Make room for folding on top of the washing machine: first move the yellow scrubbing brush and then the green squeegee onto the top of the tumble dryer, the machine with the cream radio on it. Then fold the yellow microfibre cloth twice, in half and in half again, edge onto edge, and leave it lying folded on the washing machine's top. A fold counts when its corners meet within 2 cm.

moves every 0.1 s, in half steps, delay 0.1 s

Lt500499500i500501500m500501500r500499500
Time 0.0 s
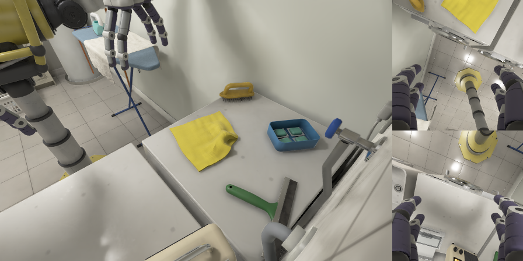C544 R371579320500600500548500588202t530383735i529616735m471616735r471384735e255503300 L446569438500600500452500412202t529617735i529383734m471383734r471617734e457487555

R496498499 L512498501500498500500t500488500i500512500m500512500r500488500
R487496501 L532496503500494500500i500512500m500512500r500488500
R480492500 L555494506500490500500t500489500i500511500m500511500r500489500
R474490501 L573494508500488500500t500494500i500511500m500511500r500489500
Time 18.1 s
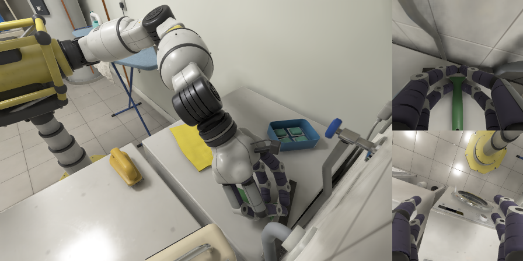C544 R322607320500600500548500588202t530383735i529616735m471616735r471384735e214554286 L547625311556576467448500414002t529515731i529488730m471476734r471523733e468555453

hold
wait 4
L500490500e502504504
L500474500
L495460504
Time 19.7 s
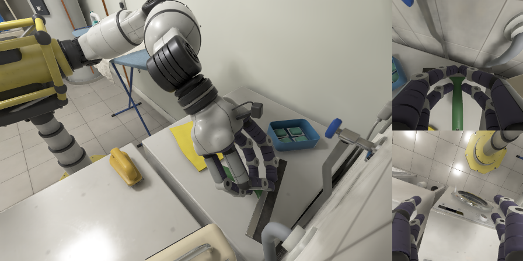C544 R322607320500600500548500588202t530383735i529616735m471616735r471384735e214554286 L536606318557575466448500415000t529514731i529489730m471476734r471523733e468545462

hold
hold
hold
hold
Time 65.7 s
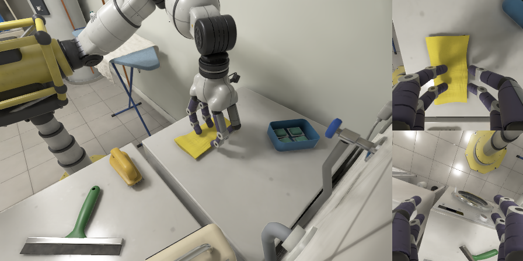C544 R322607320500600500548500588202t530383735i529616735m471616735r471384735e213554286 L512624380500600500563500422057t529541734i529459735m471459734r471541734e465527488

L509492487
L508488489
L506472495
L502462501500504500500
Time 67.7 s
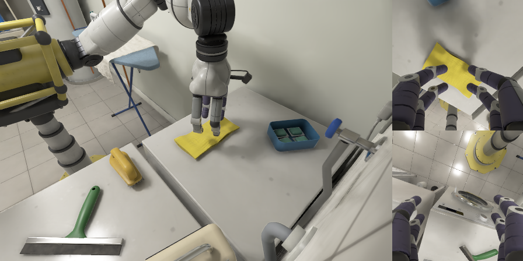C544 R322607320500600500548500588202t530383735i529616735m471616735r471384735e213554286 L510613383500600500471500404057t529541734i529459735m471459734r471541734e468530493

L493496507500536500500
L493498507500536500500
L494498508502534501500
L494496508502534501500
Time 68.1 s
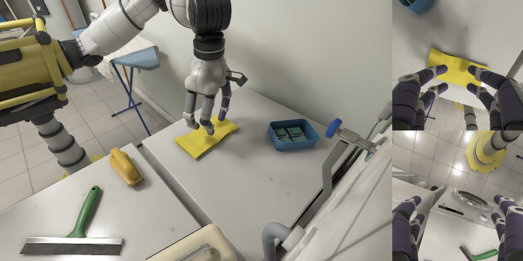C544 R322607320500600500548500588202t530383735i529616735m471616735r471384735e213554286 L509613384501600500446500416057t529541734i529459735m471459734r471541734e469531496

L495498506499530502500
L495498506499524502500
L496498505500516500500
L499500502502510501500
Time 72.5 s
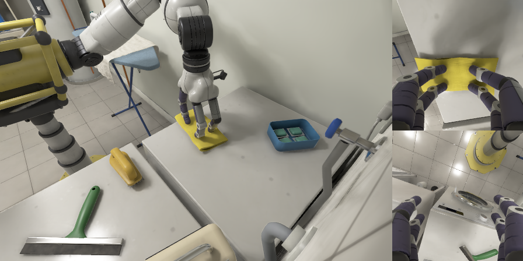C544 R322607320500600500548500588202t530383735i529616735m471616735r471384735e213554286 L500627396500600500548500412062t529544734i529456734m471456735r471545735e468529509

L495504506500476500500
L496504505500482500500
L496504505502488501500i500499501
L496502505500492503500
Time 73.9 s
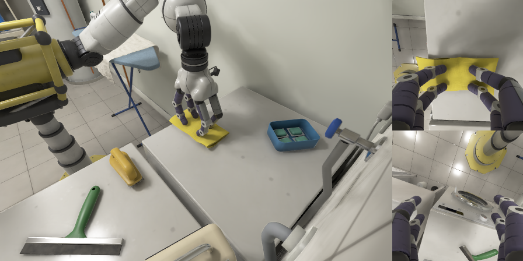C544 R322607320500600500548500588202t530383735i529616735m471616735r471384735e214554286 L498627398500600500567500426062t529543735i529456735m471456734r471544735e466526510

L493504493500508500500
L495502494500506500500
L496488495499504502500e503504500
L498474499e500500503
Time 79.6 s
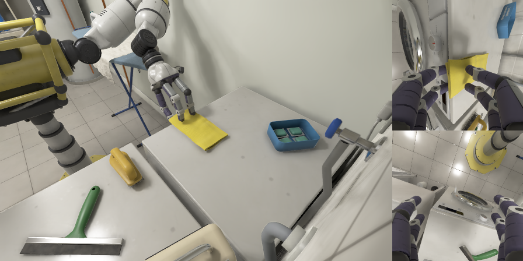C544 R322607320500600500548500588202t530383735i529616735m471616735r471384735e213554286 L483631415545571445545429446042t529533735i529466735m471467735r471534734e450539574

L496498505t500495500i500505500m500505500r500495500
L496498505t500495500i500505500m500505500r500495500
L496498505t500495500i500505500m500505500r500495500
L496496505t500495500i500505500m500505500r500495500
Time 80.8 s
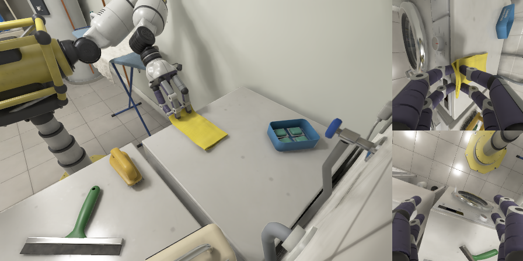C544 R322607320500600500548500588202t530383735i529616735m471616735r471384735e213554286 L480629417545571445545429446007t529515735i529483735m471484735r471517735e447537577

Lt500494500i500506500m500506500r500494500
Lt500497499i500502499m500507499r500493499
Lm500508499r500492499
Lt500491496i500511496m500510496r500490496
Lt500482492i500524490m500522489r500477489
Lt500474488i500535483m500534482r500466482
Lt500473486i500537481m500536480r500463480
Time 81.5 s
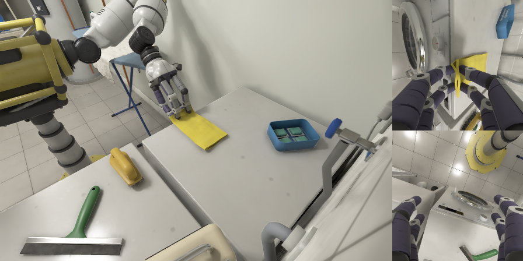C544 R322607320500600500548500588202t530383735i529616735m471616735r471384735e213554286 L480629417545571445545429446002t529512735i529485735m471486736r471514736e446537577

Lt500474487m500536481
L501498498
L507488493505500504500e497478483
L513476485511500508500e499460467
L522460474517498515500e504446446
L529448467521498518500e507438429
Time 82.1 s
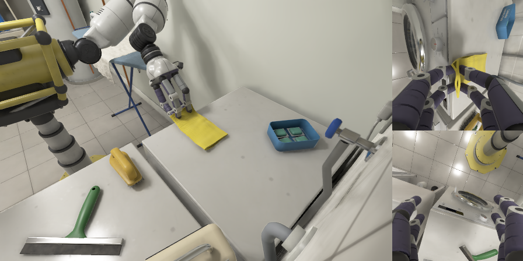C544 R322607320500600500548500588202t530383735i529616735m471616735r471384735e214554286 L482627416543574448547433443001t529512735i529485735m471486735r471514735e446533573

L531450461521500518500e508436417
L533454457520500520500e505434408
L537462455519500519500
L538468454520500517500
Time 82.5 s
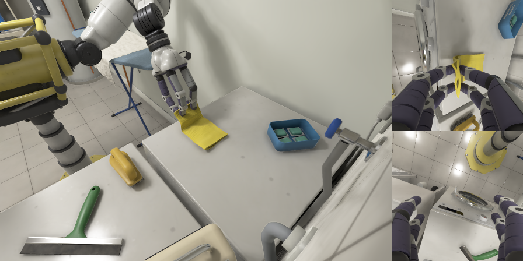C544 R322607320500600500548500588202t530383735i529616735m471616735r471384735e214554287 L488617409532587462556451434001t529512735i529485735m471486735r471514735e447518555

L538476454518498516500
L541482451518498516500
L541492451519498514500
L545500448521498515500
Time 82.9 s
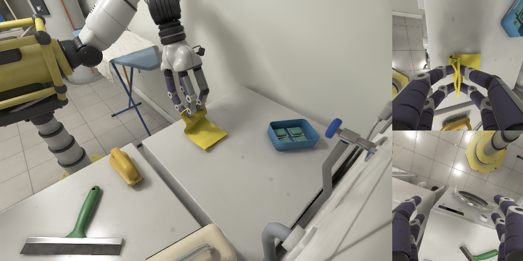C544 R322607320500600500548500588202t530383735i529616735m471616735r471384735e214554287 L495611399519595477562470428001t529511735i529485735m471486735r471514735e452512532

L542508449518498516500r500465482
L542514452518498516500e512506375
L539522457516500512500e513518386
L531526461514500508500e523538413
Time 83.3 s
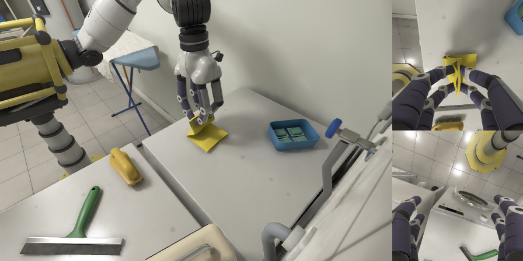C544 R322607321500600500548500588202t530383735i529616735m471616735r471384735e214554287 L504612389504600493566492425001t529511735i529485735m471486736r471514735e456512503

L526530472508498503500e530546445
L522534479e528540478
L516532485e528540496
L512528487e526538502
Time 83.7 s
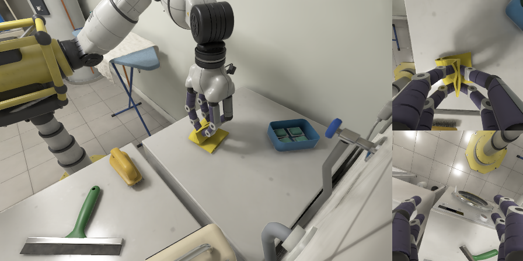C544 R322607320500600500548500588202t530383735i529616735m471616735r471384735e214554287 L509619382499600501566501425001t529511735i529485735m471486736r471514735e462521488

L509518491e518526503
L506508499e509510504
hold
L502504501
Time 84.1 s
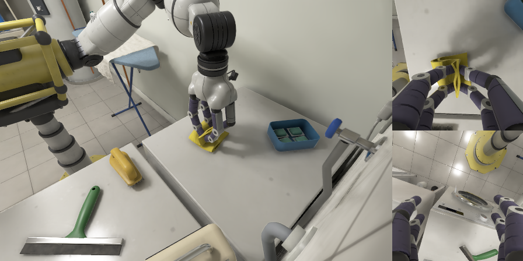C544 R322607320500600500548500588202t530383735i529616735m471616735r471384735e214554286 L511622380500600500566500425001t529511735i529485735m471486736r471514735e465527488

hold
L501498506500496500500
L502492511500488500500
L502492514500482500500
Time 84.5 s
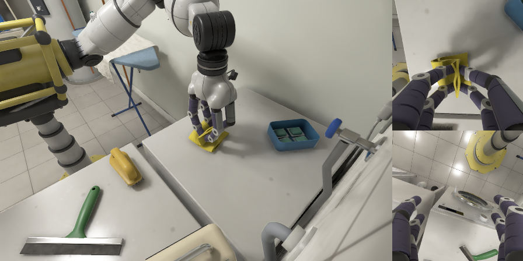C544 R322607320500600500548500588202t530383735i529616735m471616735r471384735e213554286 L511622380500600500567500426001t529511735i529485735m471486736r471514735e465527489

L501496516500478500500
L501500513501482498500
L500502510501486498500
L501500506
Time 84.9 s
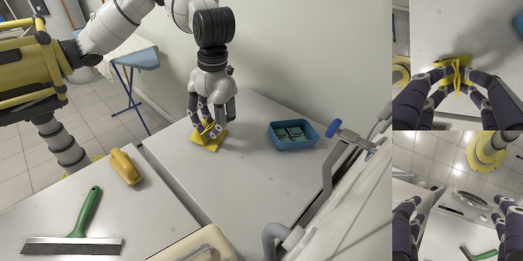C544 R322607320500600500548500588202t530383735i529616735m471616735r471384735e213554286 L511621383500600500577500436001t529511735i529485735m471486736r471514735e465525491

L500500503
hold
hold
L500504500
L500506500500498500500t500487492i500524488m500523487r500478488
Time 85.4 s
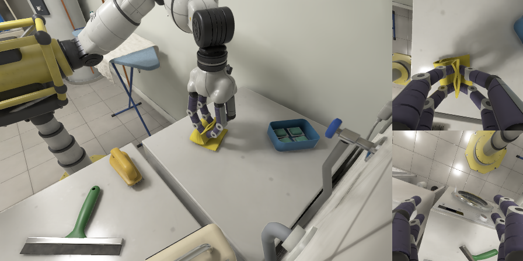C544 R322607320500600500548500588202t530383735i529616735m471616735r471384735e213554286 L511621384500600500579500438001t529511735i529485735m471486736r471514735e464524492

L504504498t500516499i500491497m500490497r500510497
L508502496t500538500i500465500m500462499r500534500
L509498494i500456500m500456500r500539501
L510496493t500532500i500463501m500462501r500540501
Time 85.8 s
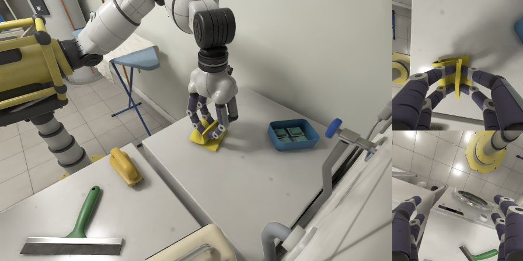C544 R322607320500600500548500588202t530383735i529616735m471616735r471384735e214554286 L512622383500600500579500439023t529526734i529477733m471477733r471522733e465525491

L511494491i500483500m500484500r500520500
L514492491r500508500
L513478492
L508468496500500500500i500501500r500499500
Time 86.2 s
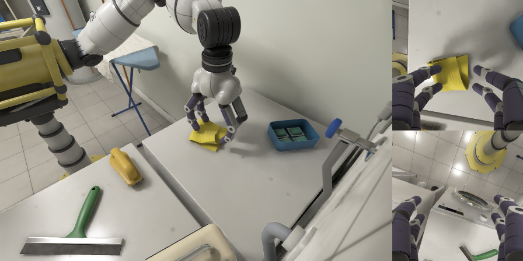C544 R322607320500600500548500588202t530383735i529616735m471616735r471384735e214554286 L514620382500600500579500439091t529558734i529442735m471442734r471559734e464525488

L504468498504494505500i500501500e500504480
L504480501507490510500e508522469
L506492502511486515500e512534459
L503498502511486515500e509530457
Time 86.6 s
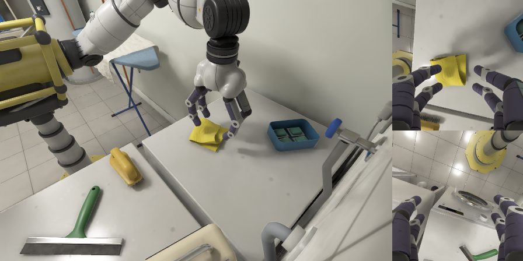C544 R322607320500600500548500588202t530383735i529616735m471616735r471384735e213554287 L516614381496600502581505442091t529558734i529442735m471442734r471558734e465527484

L502498501507490510500
L500498500505494506500
L500500503
L502502501503500500500
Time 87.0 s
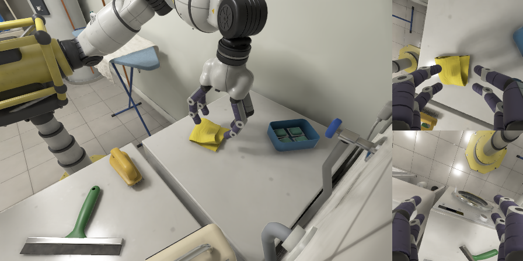C544 R322607320500600500548500588202t530383735i529616735m471616735r471384735e214554286 L516613382486599507585515450091t529558734i529442735m471442734r471558734e466531477

hold
L498500499
L499502502
L499512504
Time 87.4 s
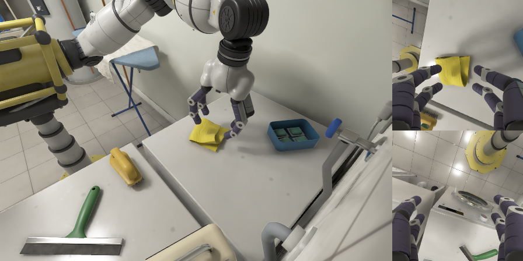C544 R322607320500600500548500588202t530383735i529616735m471616735r471384735e213554286 L516613382486599508585516450091t529558734i529442735m471442734r471558734e466531476

L501524506500502500500
L503536507
L503538507
L501536506
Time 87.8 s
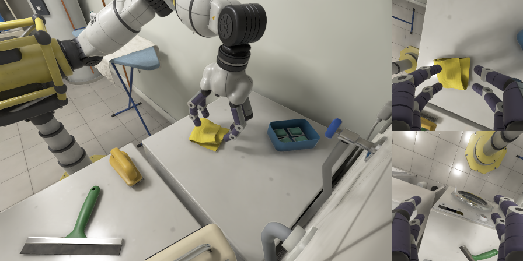C544 R322607320500600500548500588202t530383735i529616735m471616735r471384735e213554286 L516618383487599508585516449091t529558734i529442735m471442734r471558734e467532477

L500530503
L500526503
L500522503500502500500
L500514500
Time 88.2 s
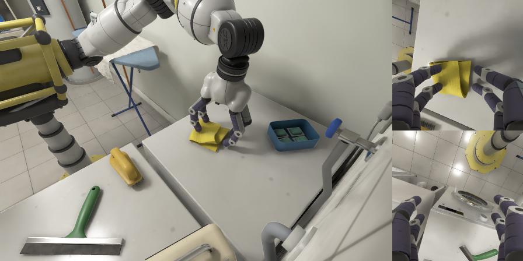C544 R322607320500600500548500588202t530383735i529616735m471616735r471384735e213554286 L516625384487599508585516449091t529558734i529442735m471442734r471558734e468534479

hold
hold
hold
L500500500t500495500i500506500m500506500r500494500
Lt500489500i500512500m500512500r500488500
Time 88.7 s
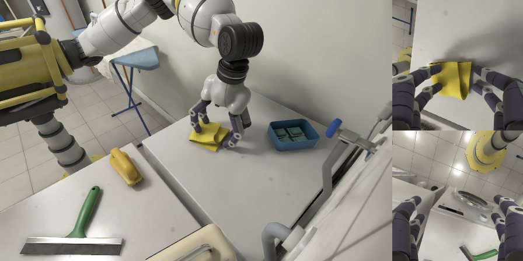C544 R322607320500600500548500588202t530383735i529616735m471616735r471384735e213554286 L516627384486599508584516448091t529558734i529442735m471442734r471558734e468535478

Lt500489500i500512500m500512500r500488500
L500500500t500489500i500512500m500512500r500488500
Lt500489500i500512500m500512500r500488500
Lt500494501i500505500m500505500r500495500
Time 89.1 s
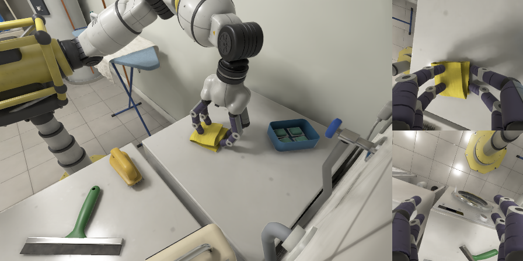C544 R322607320500600500548500588202t530383735i529616735m471616735r471384735e213554286 L516627384487599508584516448068t529546734i529454735m471453735r471546735e468535479

Lt500492498i500514497m500513497r500487497
Lt500483495i500527492m500526492r500474492
Lt500476492i500536487m500535488r500465488
Lt500480494i500528490
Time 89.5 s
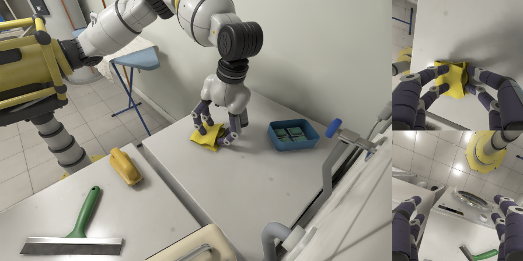C544 R322607320500600500548500588202t530383735i529616735m471616735r471384735e213554286 L516626384487599508584516448041t529535733i529468733m471468732r471532732e468534479

Lt500486497i500517495m500517496r500482495
Lt500495500i500504501m500512498r500487497
Lt500500502i500499503m500506501r500493500
Lt500502502i500496504m500503501r500496500
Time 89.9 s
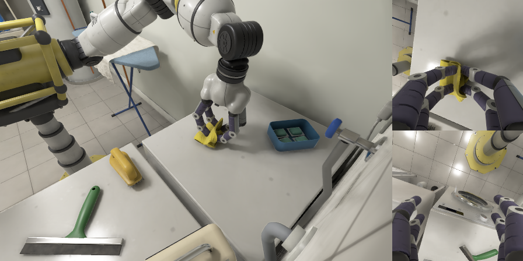C544 R322607320500600500548500588202t530383735i529616735m471616735r471384735e213554286 L516626384487599508584516448007t529520730i529488727m471481730r471520730e468534479

Lt500503502i500494504m500500502r500498501
Lt500503502i500494504m500499502r500499501
Li500494503m500499502r500499501
Lt500502501m500499501r500499500
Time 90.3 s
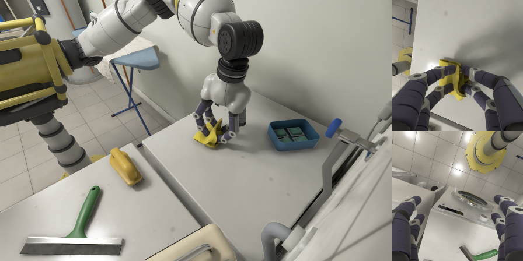C544 R322607320500600500548500588202t530383735i529616735m471616735r471384735e213554286 L516626384487599508584516448015t529522732i529482731m471479732r471523733e468534479

Lt500501501i500497501m500499501r500499500
Lt500501501i500498501m500498501
Lt500501501i500498501r500500501
Li500498501
hold
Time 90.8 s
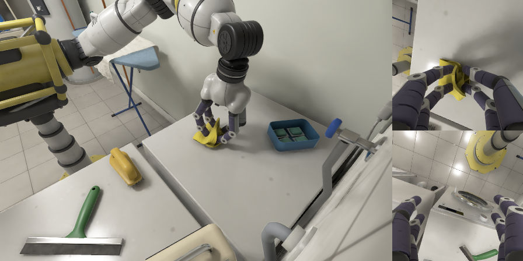C544 R322607320500600500548500588202t530383735i529616735m471616735r471384735e213554286 L516626384487599508584516448021t529525734i529478734m471477733r471524734e468534479

hold
L506502499t500501501i500498501m500498501r500501500
L511500495t500508501i500491501m500491501r500508500
L513498492500500500500t500518501i500481501m500481501r500519500
L510496493t501522500i500477500m500477500r500523500
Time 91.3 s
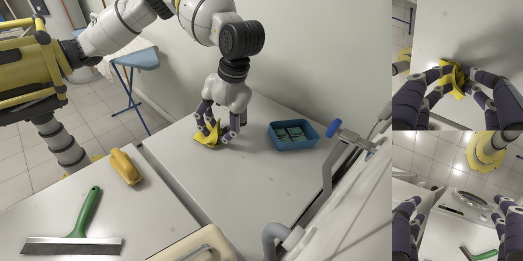C544 R322607320500600500548500588202t530383735i529616735m471616735r471384735e213554286 L517626383486599508584516448026t529527735i529475735m471474734r471525735e468535478

L508496496i500481500m500481500r500518500
L505498496t500508499i500490499m500490500
Li500496500m500497500
L500500500
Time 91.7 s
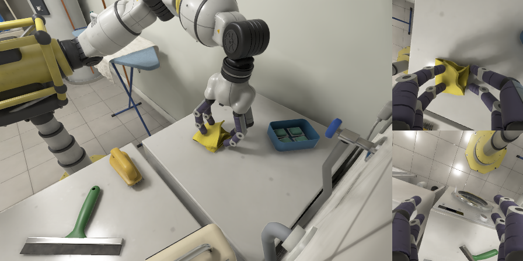C544 R322607320500600500548500588202t530383735i529616735m471616735r471384735e213554286 L519625382486599508584516448071t530548735i529452735m471452734r471548735e468535475

hold
hold
hold
L499490502e502502504
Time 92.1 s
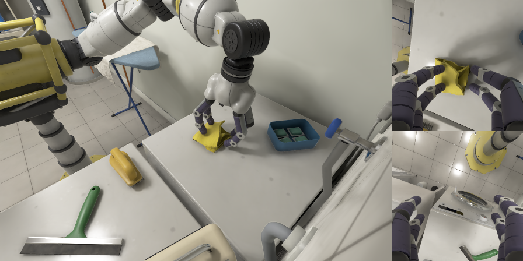C544 R322607320500600500548500588202t530383735i529616735m471616735r471384735e213554286 L519625382487599508584516448073t529549734i529451735m471451734r471549735e468535475

L498476503
L496468502
L494468501
L496472502
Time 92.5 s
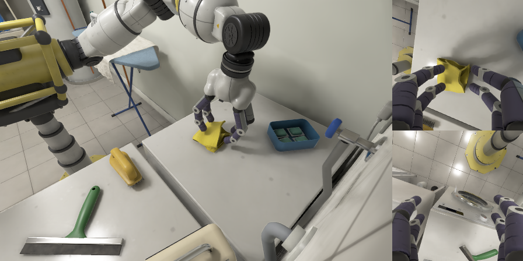C544 R322607320500600500548500588202t530383735i529616735m471616735r471384735e213554286 L518621383487599508584515448073t529549734i529451735m471451734r471549735e467534476

L498480503
L499490502
hold
hold
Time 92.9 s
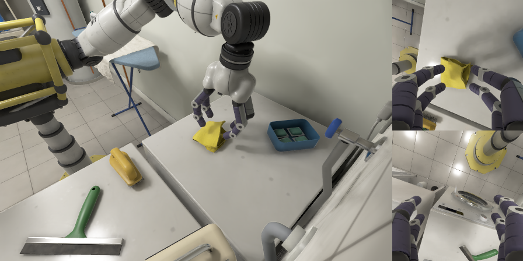C544 R322607320500600500548500588202t530383735i529616735m471616735r471384735e213554286 L518616383487599508584515448073t529549734i529451735m471451734r471549735e466532477

L509494487498504496500
L520488475495508494500
L528486468496512492500
L531488468494512491500
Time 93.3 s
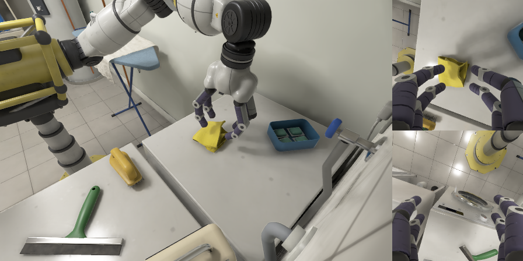C544 R322607320500600500548500588202t530383735i529616735m471616735r471384735e214554286 L520615380489599506583513446073t529549734i529451735m471451734r471549735e466532474

L526494472494510491500
L516500482496508492500
L505512494
L496520502498502496500
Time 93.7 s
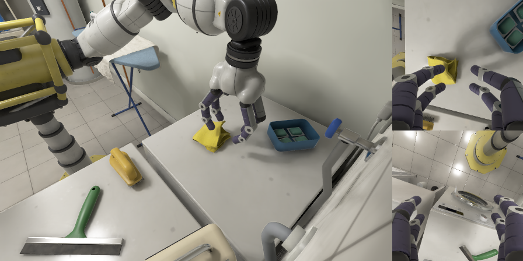C544 R322607320500600500548500588202t530383735i529616735m471616735r471384735e214554286 L526613374494600504579507439073t529549734i529451735m471451734r471549735e465533469

L493520507
L491514509e508502523
L491512509e509506521
L491514509
